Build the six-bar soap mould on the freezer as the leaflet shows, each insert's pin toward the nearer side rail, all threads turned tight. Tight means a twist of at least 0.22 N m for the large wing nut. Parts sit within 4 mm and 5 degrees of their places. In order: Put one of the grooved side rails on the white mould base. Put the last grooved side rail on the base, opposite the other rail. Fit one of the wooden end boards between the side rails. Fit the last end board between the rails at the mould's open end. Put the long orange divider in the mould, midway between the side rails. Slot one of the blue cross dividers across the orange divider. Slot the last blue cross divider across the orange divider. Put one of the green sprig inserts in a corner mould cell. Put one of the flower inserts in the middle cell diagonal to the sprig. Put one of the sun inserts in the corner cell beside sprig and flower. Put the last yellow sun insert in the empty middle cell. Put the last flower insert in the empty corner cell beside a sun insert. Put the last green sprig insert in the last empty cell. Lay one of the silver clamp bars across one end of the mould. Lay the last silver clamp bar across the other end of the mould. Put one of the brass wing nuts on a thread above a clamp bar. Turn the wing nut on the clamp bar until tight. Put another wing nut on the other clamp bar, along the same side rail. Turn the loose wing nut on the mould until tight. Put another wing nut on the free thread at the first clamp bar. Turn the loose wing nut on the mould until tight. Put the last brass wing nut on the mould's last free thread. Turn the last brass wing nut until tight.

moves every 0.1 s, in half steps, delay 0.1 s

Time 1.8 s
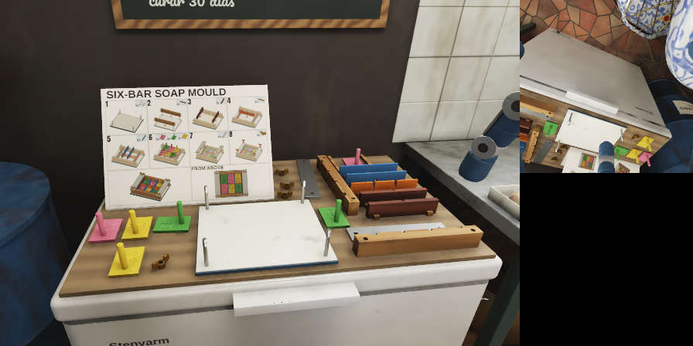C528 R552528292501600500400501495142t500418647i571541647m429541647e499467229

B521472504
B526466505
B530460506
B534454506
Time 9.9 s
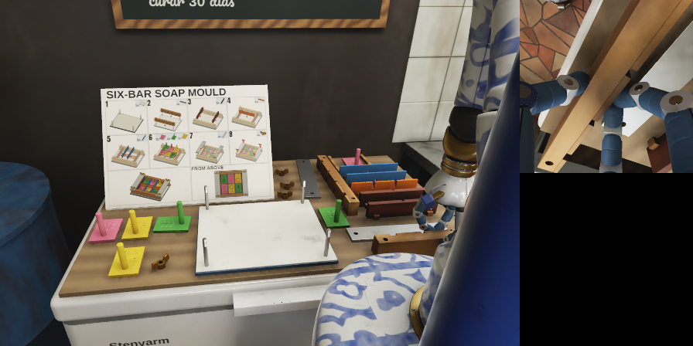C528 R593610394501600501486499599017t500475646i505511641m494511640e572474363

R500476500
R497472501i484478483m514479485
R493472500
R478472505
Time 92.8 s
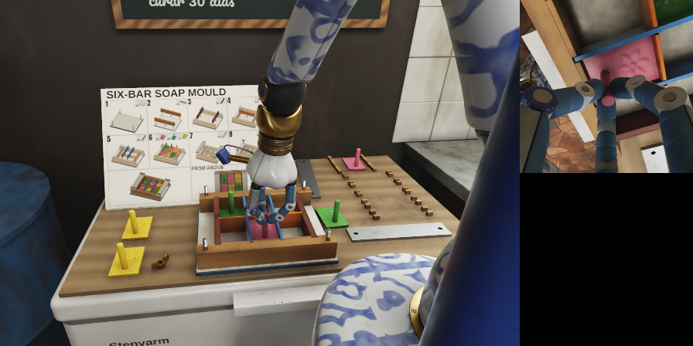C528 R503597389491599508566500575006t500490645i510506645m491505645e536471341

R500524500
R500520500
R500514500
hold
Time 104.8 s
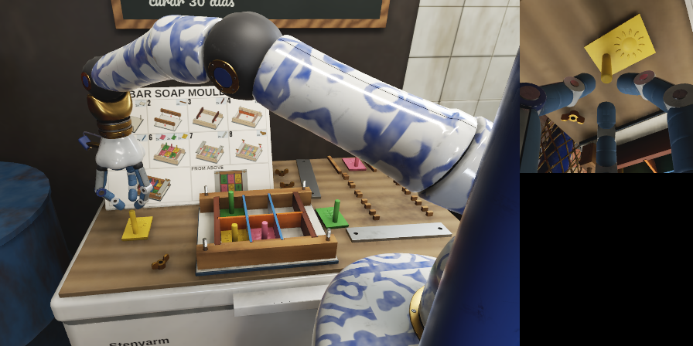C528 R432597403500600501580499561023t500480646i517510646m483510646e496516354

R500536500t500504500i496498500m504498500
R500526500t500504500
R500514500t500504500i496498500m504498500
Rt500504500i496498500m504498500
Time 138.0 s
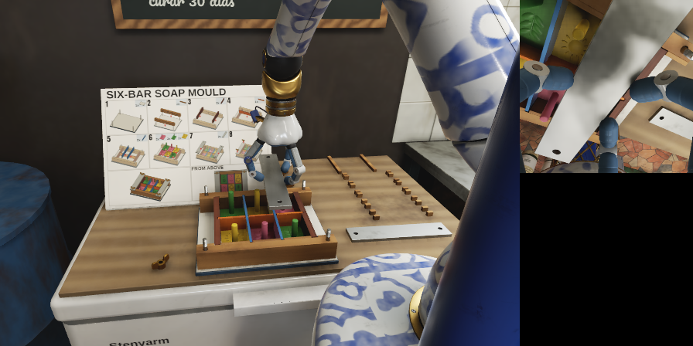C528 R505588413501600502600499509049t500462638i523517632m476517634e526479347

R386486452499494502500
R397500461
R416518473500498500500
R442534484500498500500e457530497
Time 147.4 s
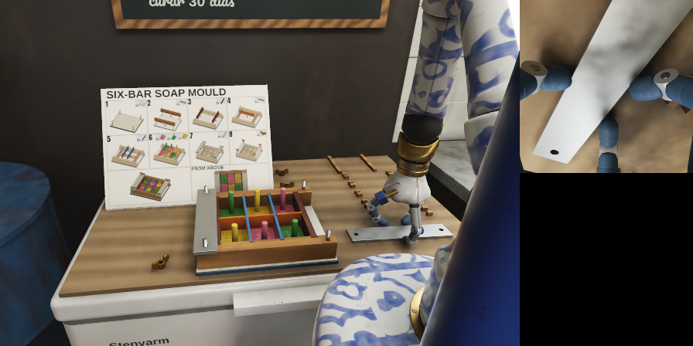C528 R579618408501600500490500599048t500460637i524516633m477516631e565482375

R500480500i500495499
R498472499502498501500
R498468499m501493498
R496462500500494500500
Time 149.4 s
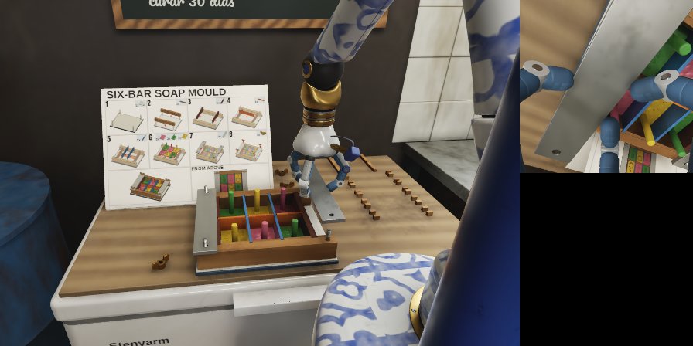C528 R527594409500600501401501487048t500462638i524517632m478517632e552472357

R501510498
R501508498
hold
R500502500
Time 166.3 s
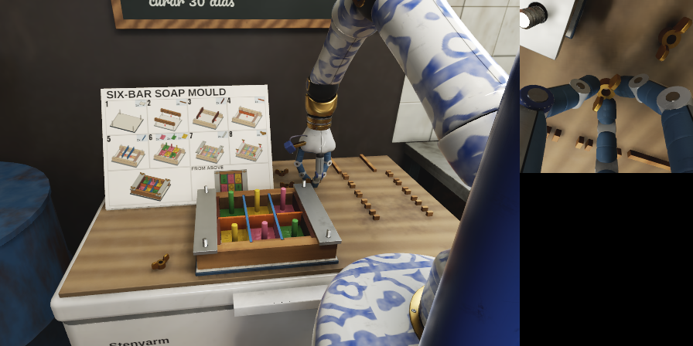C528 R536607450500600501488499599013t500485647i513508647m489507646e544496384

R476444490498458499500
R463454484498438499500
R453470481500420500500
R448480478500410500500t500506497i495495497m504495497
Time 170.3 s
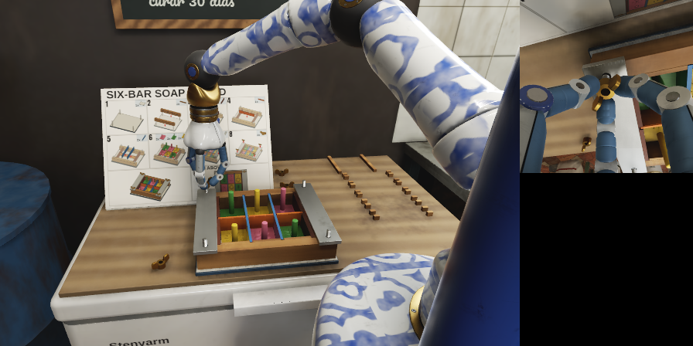C528 R468598425496600497580502440013t500485647i513508646m488506647e537506389

R500512500
R500510500
hold
Rm504496498
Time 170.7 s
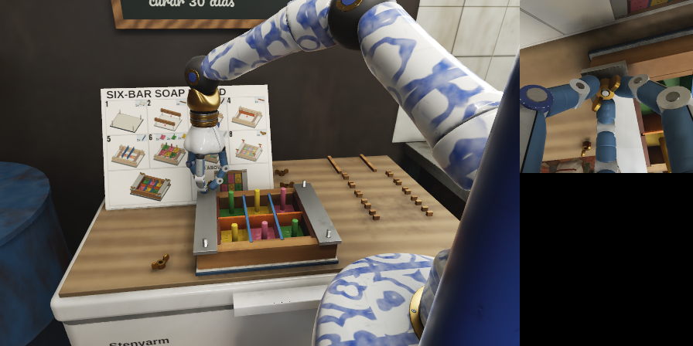C528 R468600425496600497580502440013t500485647i512508646m488506647e537507389

Ri497495499m505495497
Rt500507497i497495498m505495496
R502502501500504500500t500506498i497496498m504496497
R502502501500530500500t500502499i499499499m501499499
R500500500500560500500t500499500i501500500m500500501
R498500499500588500500i501501500
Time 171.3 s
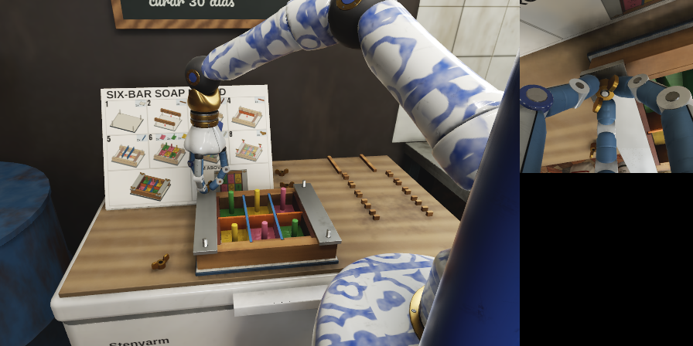C528 R468600425495600498566502424014t500483647i513507646m488508647e537505388

R498500499500604500500m499499500
R498500499500612500500
R497500501500614500500m499497500
R497500501500614500500i499500500m499496500
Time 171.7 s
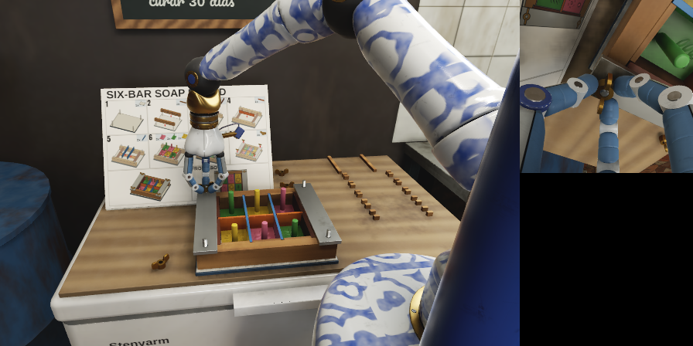C528 R468600425495600502492502400016t500483647i513508646m489510647e532501383

R497500501500612500500t500501499
R499500502501612498500t500502499m498495499
R498500503501614498500
R500500504500614500500m497494499
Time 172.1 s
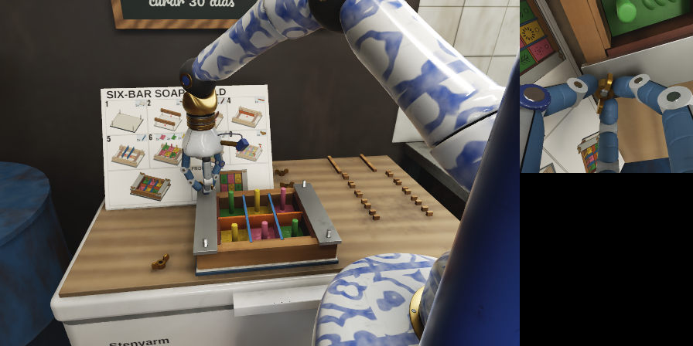C528 R468600425498600505421502439015t500483647i512508646m489509646e526499377

R501500503502614501500m497494500
R501500503500612500500m497494500
R502498504500612500500i500499500m497494500
R502500504500612500500t500503499
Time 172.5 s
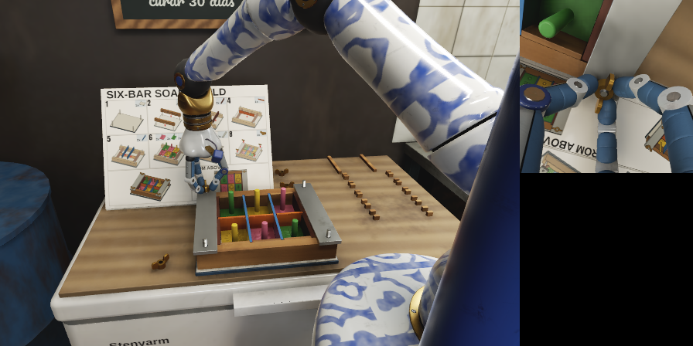C528 R468600426502600505402501518015t500483647i512508646m488508647e520500373

R503500502500614500500m498494500
R503500502500614500500
R505500503500614500500
R504500500500614500500m498494499
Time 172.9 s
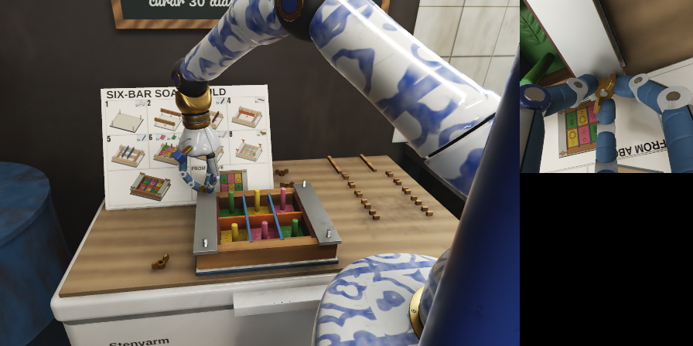C528 R468600426505600502447501585015t500483647i513508646m488507647e516502371

R504500500500612500500t500504499
R505500499500612500500
R505500499500612500500
R505500499500612500500e482506484
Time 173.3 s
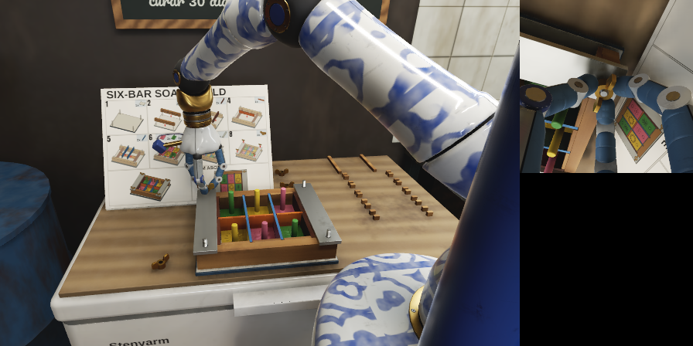C528 R469600426504600499527500596015t500483647i513508646m487506647e512504369

R505500496500614500500
R503500495500614500500t500505498
R503500495500610500500t500502498i502501500m497496499
R502500497500596500500t500498498i505503500m491499499
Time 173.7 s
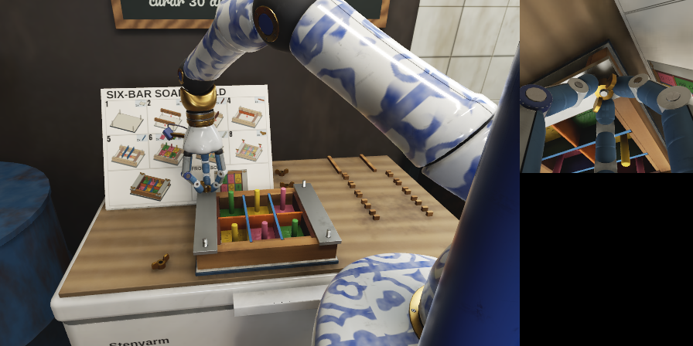C528 R469600426501600497589500545015t500483647i513508646m487506647e509504365

R502500497500578500500t500497498i505503500m490500499
R502500497499544502500t500497498i504502500m491501499
R499500497499516502500m494501500
Rt500499501m497501500
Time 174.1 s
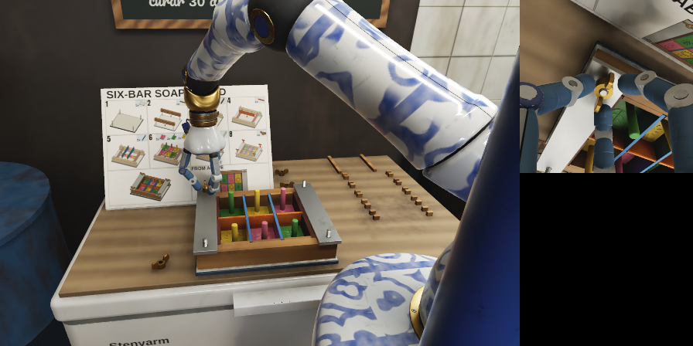C528 R469599426499600497600501510028t500479645i518511646m477508646e508504364

Rm499500500
R500498500m504502500
R500488500503500499500m505502501
R499476497505498499500
R499472497507490497500
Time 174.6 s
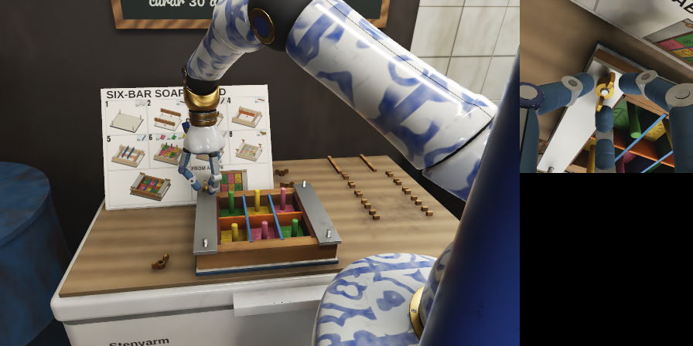C528 R469598426499600498600501509027t500479646i518511646m480511647e508502362

R499474497507474497500
R500486500503438499500
R500494500500402500500
R501498503500384500500
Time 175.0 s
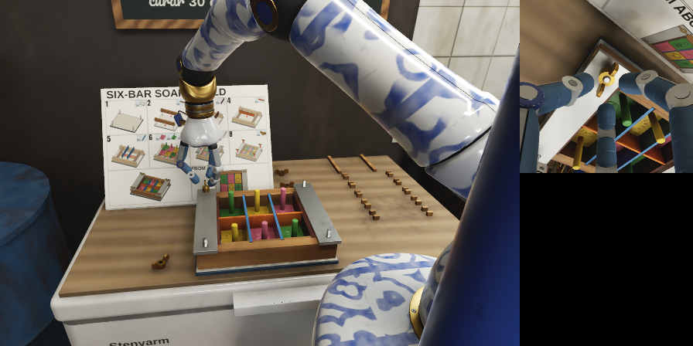C528 R469594425501600501591499541027t500479646i518511646m481511647e511500362

R502500501500382500500
R502500501500382500500
R502498501500382500500
R501498503500382500500
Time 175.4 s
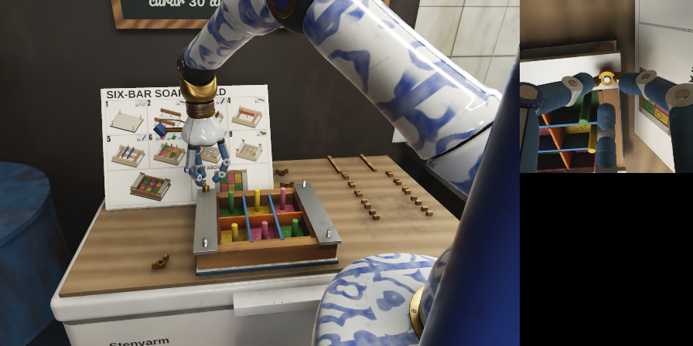C528 R469594426500600501537499593027t500479646i518511646m481511647e514498365

R499500502498380499500
R499500502498380499500
R500500500500382500500
R500500500500382500500
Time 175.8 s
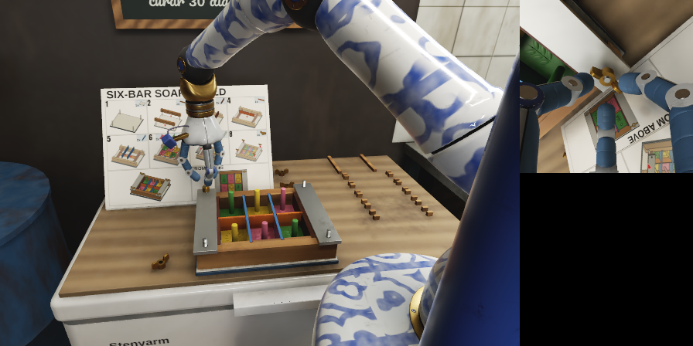C528 R469594426500600501443499582027t500479646i518511646m481511647e520498371

R500500500500380500500
R499500502500380500500
R498500499500380500500
R498500499498382499500
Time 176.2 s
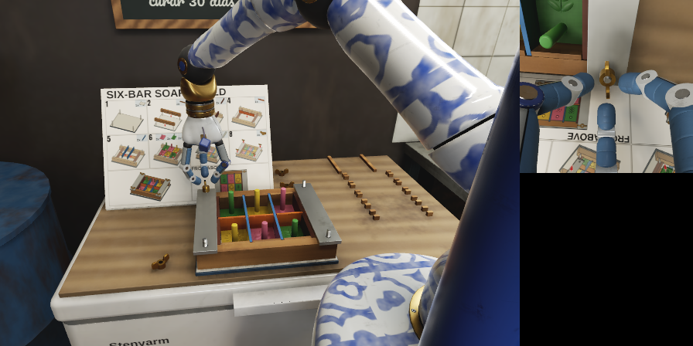C528 R468594426500600501400500508027t500479646i518511646m481511647e524498375

R498500499498382499500
R500498500500380500500e513504513
R500498500500382500500
R499500497500382500500
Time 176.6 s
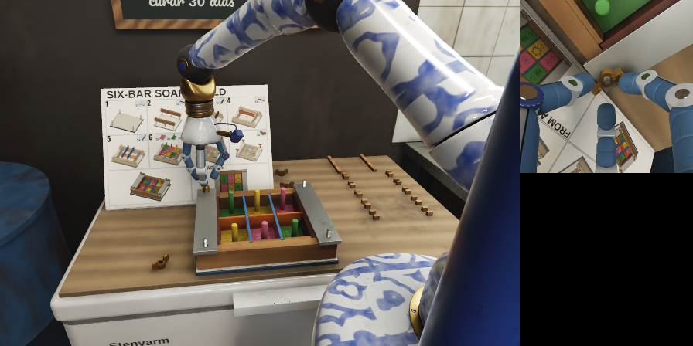C528 R468594426500600500430500429027t500479646i518511646m481511647e527500379

R500500500500382500500
R503500499500382500500
R501498498500380500500
R499500497500380500500
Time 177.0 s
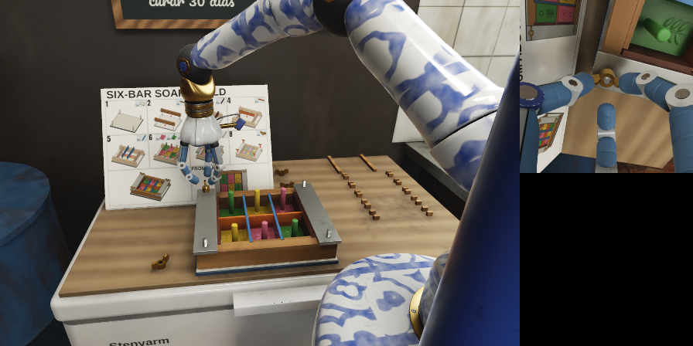C528 R468594425500600500510500400027t500479646i518511646m481511647e532501383

R501502498500388500500
R503510499500422500500
R500520500500456500500t500502501i499499501m503498500
R498526499500482500500t500504501i497498501m505497500
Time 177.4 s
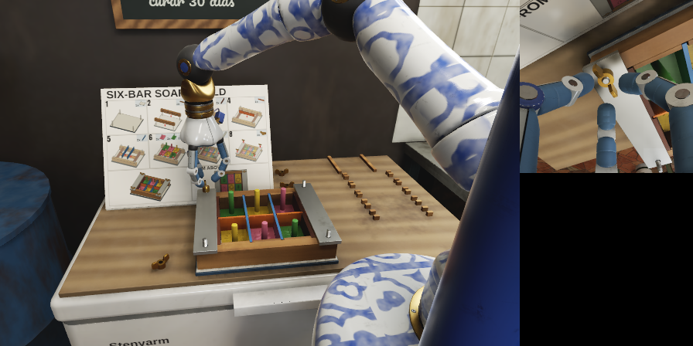C528 R468595425500600501571500429026t500479646i518511646m481511647e534504386

R500524500500500500500t500505500i496498500
R502514501500530500500t500504498i496497498m505497498
R500504500500562500500t500510495i488493493m513493493
R500500500500590500500t500507497i492495496m509495495
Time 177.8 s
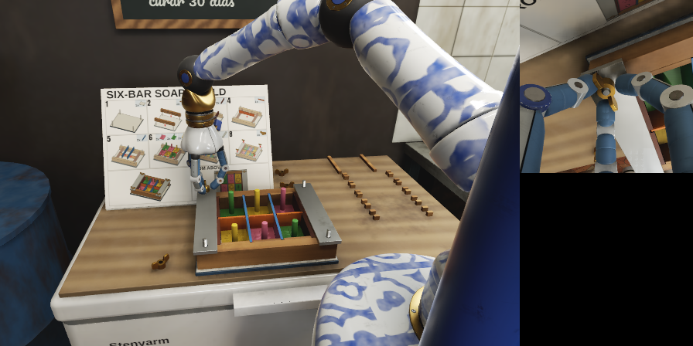C528 R468599425500600500563500422016t500484646i514508646m487507646e532505386

R502498501500606500500t500509497i490494495m510495495
R502498501502612501500t500511495i487492493m512494493
R502500501502614501500t500512494i486492492m514493492
R502500501500616500500
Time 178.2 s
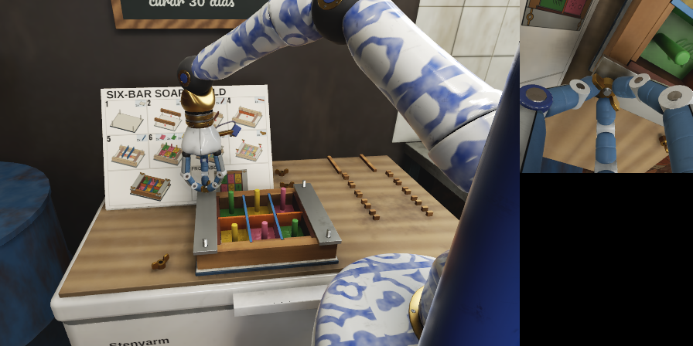C528 R468600425500600501491501400011t500486646i512508645m489505645e529503382

R502500501500614500500t500509495i489492494m511495494
R502500501500614500500t500508496i490492495m510495495
R503500499500614500500i491493495m509496495
R503500499500616500500t500507497
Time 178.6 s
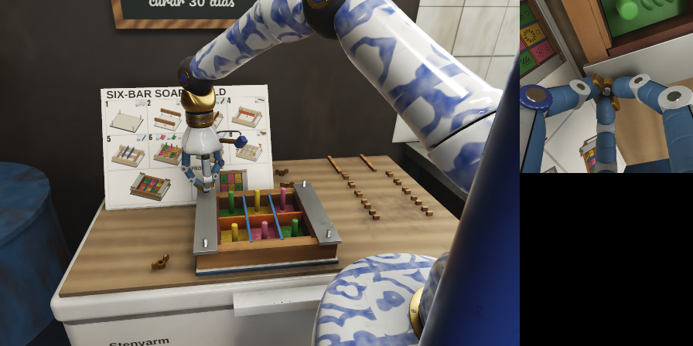C528 R468599426500600501420500441011t500486645i512508645m489506645e525501378

R503500499500614500500i491493495m508496496
R503500499500614500500t500506497i492493495
R503500499500614500500i493494496m507497497
R503500499500614500500m506497497
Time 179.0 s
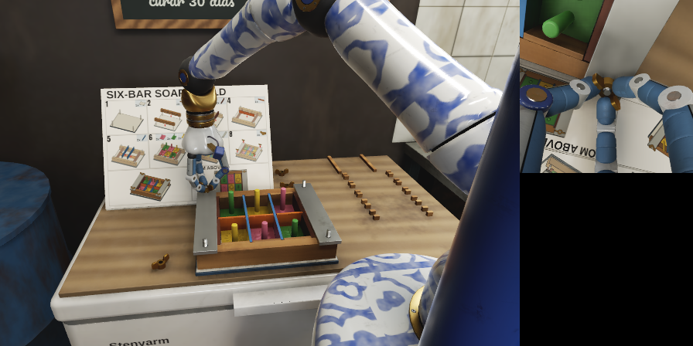C528 R468599426500600501402500521011t500486646i513508646m490506645e521500374

R502500497500614500500t500505498
R502500497500614500500i493495496m505497497
R501500498500614500500
R501500498500614500500m504497498e473502475
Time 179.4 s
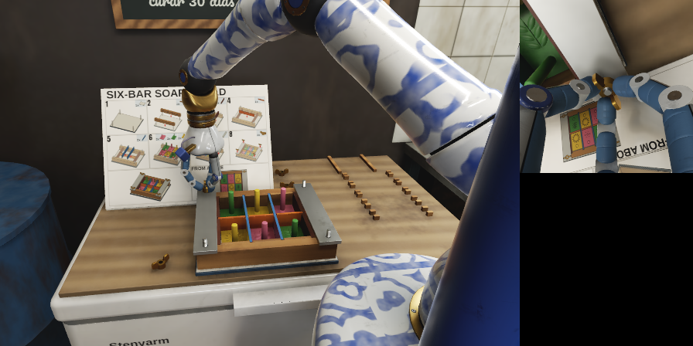C528 R469599426500600501450499587012t500486646i513508646m490506645e517500370

R501500498500614500500t500504498i494495497
R499500497500614500500
R499500497500614500500i494496497m503498498
R498500499500614500500
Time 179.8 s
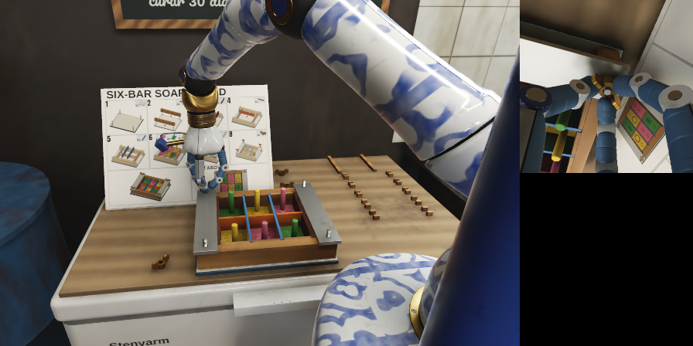C528 R469599426500600501532499595012t500485646i514507646m490506645e512501365

R498500499500614500500
R500500500500616500500t500505498i492496497m504497498
R500500500501616498500t500506497i492495496m505497497
R500500500501614498500
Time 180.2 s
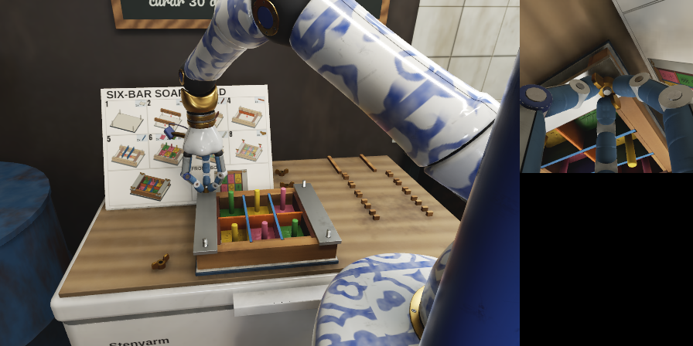C528 R469599425500600501592499539012t500485646i513507646m490506645e508503362

R500500500502614501500m505498498
R500502500502614501500m504498498
R499500502500612500500t500505498i494497497
R499500502500598500500t500502499i498499499m501500499
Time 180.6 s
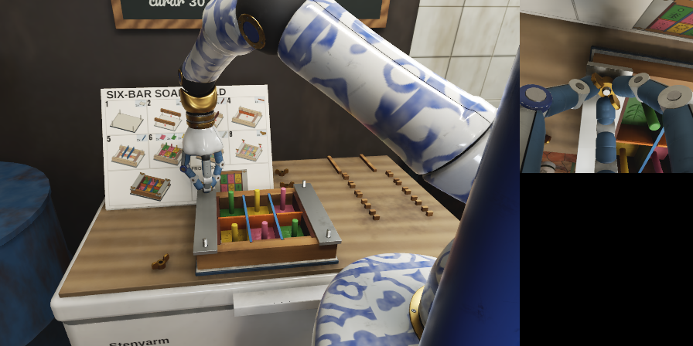C528 R469599425500600502591500458012t500485646i513507645m490505645e504505358

R502500501500578500500t500499500i501500500m499500500
R502500501500544500500t500498500i501500500m499501500
R502500501500516500500t500498500i502501500m498501500
Rt500498500i502501500m498502500
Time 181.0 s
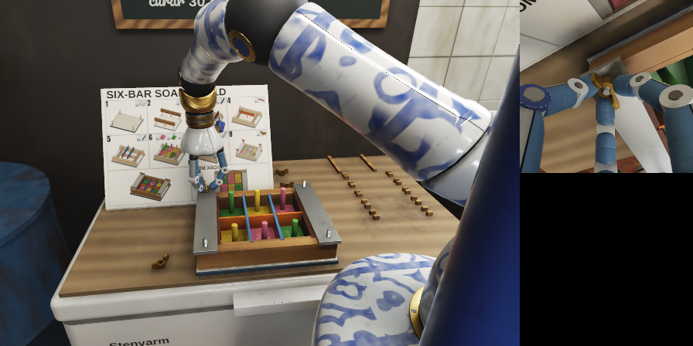C528 R469599426500600501562501421015t500484646i514508646m488506645e502507357

Rt500497500i503502500m497502500
Rt500497500i502501500
R502498501t500497500
R502490501
